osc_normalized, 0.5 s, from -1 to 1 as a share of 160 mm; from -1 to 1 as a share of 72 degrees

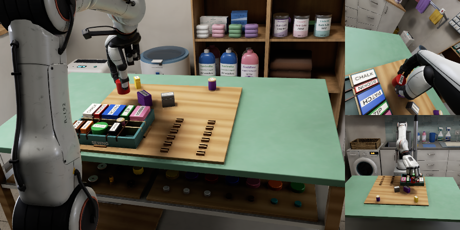R 667 121 117, 3 0 -100, 82 57 2, 35, tips 21 36 176, 34 92 178, 9 91 178, -14 57 88, -30 56 79. Base. Camera -331 -343 559, 84 26 -47, 25 -97 -8

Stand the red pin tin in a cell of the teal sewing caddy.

[-0.794, -0.346, -0.002, -0.011, -0.015, -0.303, 0.71, 0.005, 0.018, -0.005, 0.000, -0.007, 0.000, 0.000, -0.007, -0.002, -0.005, 0.007, -0.031, -0.008, 0.012, -0.027, 0.000, 0.000, 0.000]
